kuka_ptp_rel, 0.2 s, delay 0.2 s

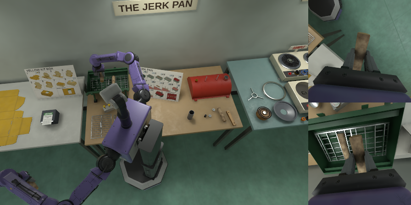R joints 123 50 36 77 -39 -83 93, 566 -418 245, -1 0 -100, 84 54 -1, 31. L joints 118 82 78 89 -36 -135 40, 457 516 382, 0 0 -100, 31 95 0, 31. Torso joints 794. Base. Camera -274 331 1591, 19 -44 -88, -92 -40 0

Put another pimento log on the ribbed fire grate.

R: PTP_REL {A1 -1.00, A2 -0.53, A3 -0.21, A4 -0.52, A5 -0.02, A6 1.00, A7 -0.30}
R: GRIP(0.8)
L: PTP_REL {A1 -0.13, A2 -0.15, A3 -0.03, A4 -0.28, A5 -0.11, A6 0.18, A7 -0.26}
L: GRIP(20.8)
